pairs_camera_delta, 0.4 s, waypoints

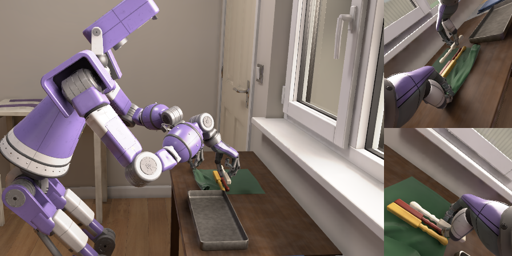R 127 170 1458, -4 97 25, 99 0 13, 12, tips 15 32 124, 23 60 125, 6 60 125, -10 44 55. L 2 154 1632, -3 97 25, -92 -12 36, 0, tips 16 -46 122, 23 -54 125, 5 -52 124, -10 -43 56. Base. Camera 584, 3 -97 -25

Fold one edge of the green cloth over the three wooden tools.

R: position x=-12 y=-9 z=+69 rotation rx=-0.1 ry=-0.7 rz=-0.4 grip=-12 thumb thumb_x=+2 thumb_y=+13 thumb_z=-4 index index_x=-1 index_y=-7 index_z=-3 middle middle_x=-1 middle_y=-6 middle_z=-2 ring ring_x=+0 ring_y=+0 ring_z=+0 | L: position x=+0 y=+0 z=+0 thumb thumb_x=+0 thumb_y=-9 thumb_z=-4 index index_x=-2 index_y=+5 index_z=-2 middle middle_x=+0 middle_y=+5 middle_z=-2 ring ring_x=+0 ring_y=+0 ring_z=+0
